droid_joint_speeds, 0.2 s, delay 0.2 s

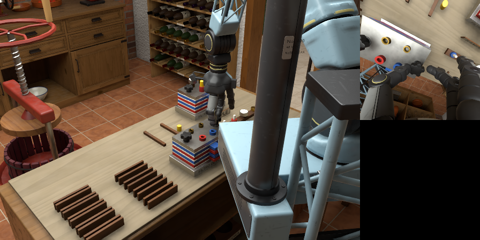R joints -16 38 0 122 0 21 46, 577 153 162, -1 0 -100, 87 -48 -1, 37, tips 0 -33 176, 30 98 176, 0 27 177, -30 98 175. Torso joints 686. Base. Camera -529 393 810, 86 -8 -51, -10 -99 -1

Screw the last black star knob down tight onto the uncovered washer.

[0.11, 0.09, 0.05, -0.23, -0.07, 0.16, -0.23, 0.68, 0.000, -0.005, 0.001, 0.000, 0.052, -0.039, 0.000, 0.000, 0.000, 0.000, 0.052, -0.039, 0.000, 0.000, 0.000, 0.00]
